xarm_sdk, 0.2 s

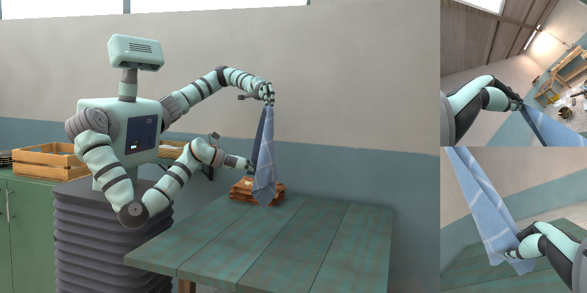R 496 74 1026, 34 84 -43, 93 -37 1, 0, tips 13 34 106, 18 43 106, 4 40 107. L 531 107 1248, 39 -63 -67, -36 56 -75, 0, tips 12 -36 105, 20 -41 105, 3 -40 107. Base. Camera 935 -1215 1324, -39 90 -16, 91 40 3
right.set_servo_cartesian([496.0, 74.0, 1026.2, 178.9, -64.5, 69.4])
right.set_gripper_position(0)
right.move_thumb(12.6, 34.2, 105.7)
right.move_index(18.1, 43.2, 105.6)
right.move_middle(3.8, 40.0, 106.6)
left.set_servo_cartesian([531.4, 107.0, 1247.6, -131.8, -0.2, -148.1])
left.set_gripper_position(0)
left.move_thumb(11.7, -35.6, 105.5)
left.move_index(19.7, -40.9, 105.2)
left.move_middle(2.5, -40.4, 106.9)
base.move(0.0, 0.0, 0.0)

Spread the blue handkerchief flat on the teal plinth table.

right.set_servo_cartesian([501.9, 65.4, 1027.9, 175.5, -60.9, 73.4])
right.move_thumb(13.5, 47.8, 101.2)
right.move_index(16.9, 34.0, 101.8)
right.move_middle(3.6, 35.1, 104.1)
left.set_servo_cartesian([536.1, 115.8, 1243.7, -133.3, -0.6, -143.6])
left.move_thumb(13.7, -49.5, 100.8)
left.move_index(17.3, -33.0, 102.6)
left.move_middle(3.7, -35.6, 103.9)
